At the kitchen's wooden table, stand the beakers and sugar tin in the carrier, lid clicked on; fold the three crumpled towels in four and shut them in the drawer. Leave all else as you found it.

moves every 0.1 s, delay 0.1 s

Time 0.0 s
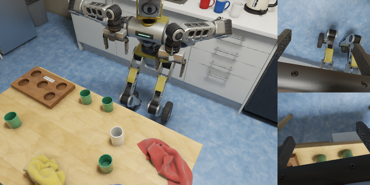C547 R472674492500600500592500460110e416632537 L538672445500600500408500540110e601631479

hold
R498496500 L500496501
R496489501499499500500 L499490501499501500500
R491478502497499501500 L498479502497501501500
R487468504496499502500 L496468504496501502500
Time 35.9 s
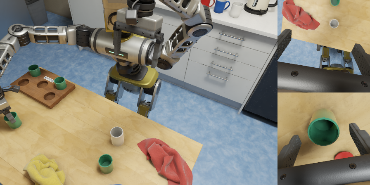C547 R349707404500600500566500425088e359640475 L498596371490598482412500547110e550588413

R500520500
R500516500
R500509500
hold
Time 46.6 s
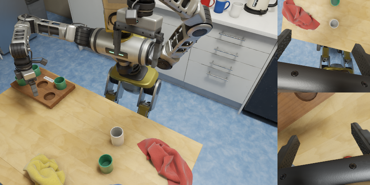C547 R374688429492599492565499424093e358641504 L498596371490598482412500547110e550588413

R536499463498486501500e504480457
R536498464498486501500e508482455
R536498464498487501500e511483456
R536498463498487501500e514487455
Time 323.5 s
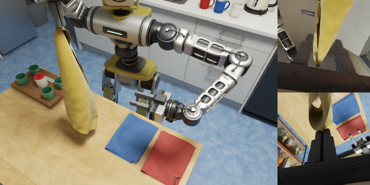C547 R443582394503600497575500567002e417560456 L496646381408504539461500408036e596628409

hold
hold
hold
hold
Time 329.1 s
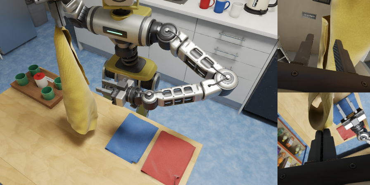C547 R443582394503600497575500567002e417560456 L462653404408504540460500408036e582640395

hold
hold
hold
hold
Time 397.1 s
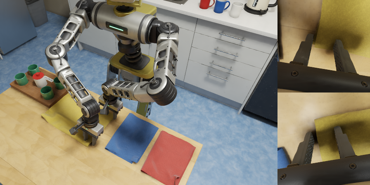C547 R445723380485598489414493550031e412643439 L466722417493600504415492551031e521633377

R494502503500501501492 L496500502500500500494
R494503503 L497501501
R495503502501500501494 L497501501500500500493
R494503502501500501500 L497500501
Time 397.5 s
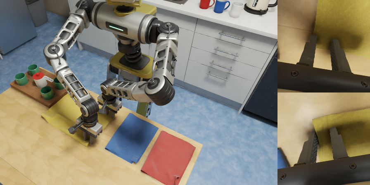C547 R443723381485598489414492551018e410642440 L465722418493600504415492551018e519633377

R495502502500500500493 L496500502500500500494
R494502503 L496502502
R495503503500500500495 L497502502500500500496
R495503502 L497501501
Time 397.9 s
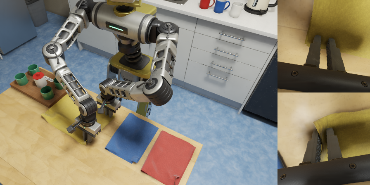C547 R441722381485598488414493550007e408642440 L463722419493600504415492551006e518634377

R497504503 L497501501500500500495
R496504503 L497501502
R496503503 L497501502
R496503503 L498502501
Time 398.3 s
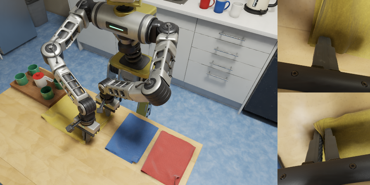C547 R441722382485598488414493550007e407642441 L462723420493600504415492551000e517634378

L499502500
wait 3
L500500500
L500498500500500499500
L500495500
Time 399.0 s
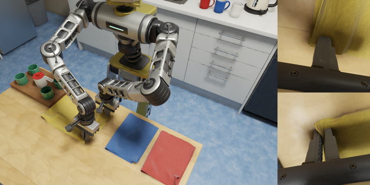C547 R440722382485598488414493550007e406642441 L462723420493600504415492551000e516634378

L500493499500499499540
L500493499500499499540
L500494499499500499534
L501498499
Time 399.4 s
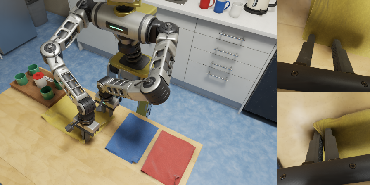C547 R440722382485598488414493550006e406642441 L462720420495600504414494550040e516633378

L501502499
R500503501
hold
R500503501501500500500
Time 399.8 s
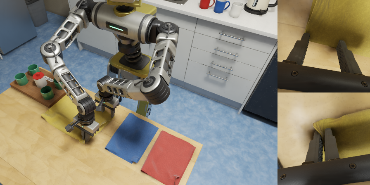C547 R440722382485598488414492550006e406642441 L462720419495600503414494551050e516632378

hold
hold
L504501498
L507502496
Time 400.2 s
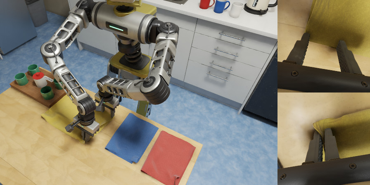C547 R440722382484598489414492550006e407642441 L463720419495600503414494551050e516632378

L508502495
L508502495
hold
L501501499
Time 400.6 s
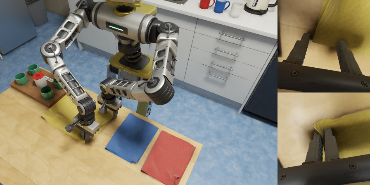C547 R440722382484598489414492550006e407642441 L466721417495600503414494551050e520632377

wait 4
L500501500
L500502500
L500502500
L500502500
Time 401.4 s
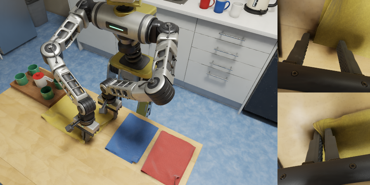C547 R440722382484598489414492550006e407642441 L466721417495600503414494551050e519633377

hold
L500502499
hold
L499501500500500499494
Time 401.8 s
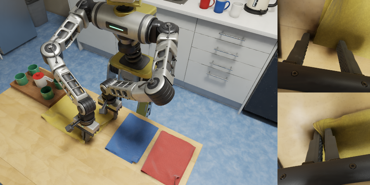C547 R440722382484598489414492550006e407642441 L466722417495600503414494551050e519633377

L498501501
L497501502500500500494
L497500502
L497500501500500500493
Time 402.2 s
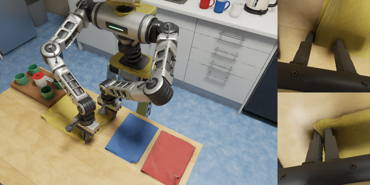C547 R440722382484598489414492550006e407642441 L465723418496600503414495551038e518634377

L497501501
L497501501500500500494
L497501502
L497502502500500500492
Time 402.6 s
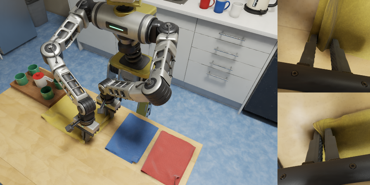C547 R440722382484598489414492550006e407642441 L464723418496600503414495551025e517634378

L496502502
L496502501500500500495
L497502501
L497503502501500500496
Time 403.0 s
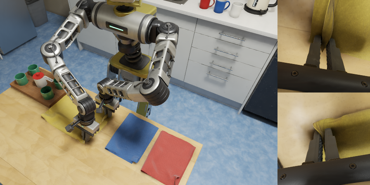C547 R440722382484598489414492550006e407642441 L462723419496600503414495551012e515635378

L497503502
L497503502500500500495
L497503502
L497503502
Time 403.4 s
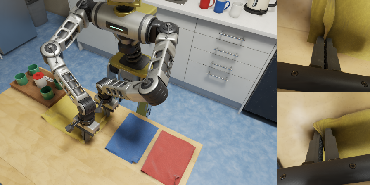C547 R440722382484598489414492550006e407642441 L461723420496600503414495551002e514635378

hold
hold
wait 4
R500500500500500500500
hold
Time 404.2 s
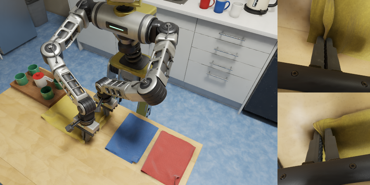C547 R440722382484598489414492550006e407641441 L461723420496600503414495551002e513635379

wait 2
R500500500
hold
R500501500500500500495
hold
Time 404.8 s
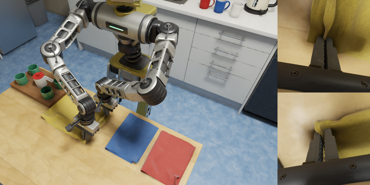C547 R440722382484598489414492550005e407641441 L461723420496600503414495551002e513635379

R500501500
R500501500500500500507
hold
hold
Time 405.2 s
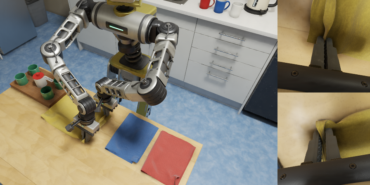C547 R440722382484598488414492550009e407641441 L461723420496600503414495551002e513635379

R500500499
R500500499500500500495
hold
R500500500
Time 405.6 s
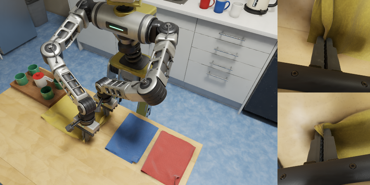C547 R440722382484598488414492550003e407641441 L461723420496600503414495551002e513635379

hold
hold
R500501500500500500490
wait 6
R499498500501500499500
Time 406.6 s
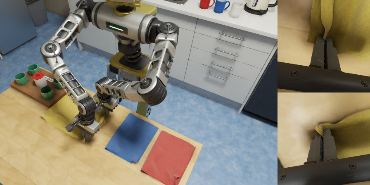C547 R440722382484598488414492550003e407641441 L461723420496600503414495551002e513635379

R499496500502500498500
R500492500503501498500
R501489499503501498500
R501486499503500498500
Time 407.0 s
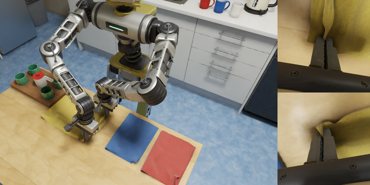C547 R440719382487599492414492551002e406640441 L461723420496600503414495551002e513635379

R501486499502500498500
R501489499502501498500
R500492499
R500495499501500499500
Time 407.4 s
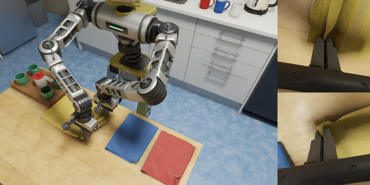C547 R441714382489599495414493551002e406638440 L460723420496600503414495551002e513635379

hold
hold
hold
L501497498499500501514
L502493496498500503540
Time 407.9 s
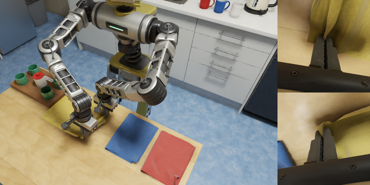C547 R441713382490599495414494551002e406638440 L460723420495600502414495551002e513635379

L502491493496500504540
L501489490495500504522
L500489486495499504500
L498490484495499504500
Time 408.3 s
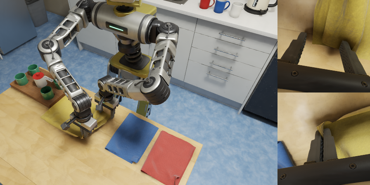C547 R441713382490599495414494551002e406638440 L461719417490599497414493551061e516632378

L497492483494500503500
L496494484494500503500
L496496486495499502500
L497497488497499501500
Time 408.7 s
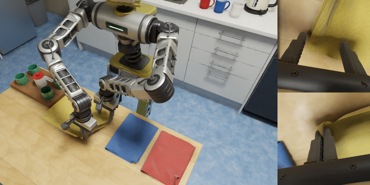C547 R441713382490599495414494551002e406638440 L459715409484598488414493551061e519629377

L497498492498500501500
hold
hold
hold
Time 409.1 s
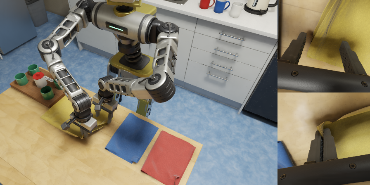C547 R441713382490599495414494551002e406638440 L458715407483598486414493551061e520628377

R500494500 L502499502
R500488500501500500500 L503498503501500500500
R499482501501500499500 L504496504501500499500
R499479501501500499500 L505495505501500499500
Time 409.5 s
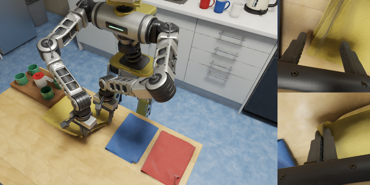C547 R441710382490599496414493551002e405636440 L459714408484598487414493551061e520628376

R499478501501500499500 L505494505
R499478500502500499500 L505495505502500499500
R500481500502500499500 L504496504
R500486501501500499500 L503496503
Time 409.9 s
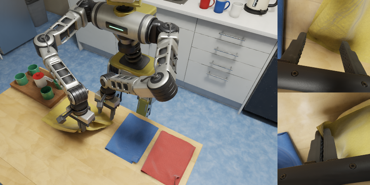C547 R440700382492600498414494551002e403631441 L462712410485598488414493551061e521627376

R500493501
L501500500
hold
R500500500
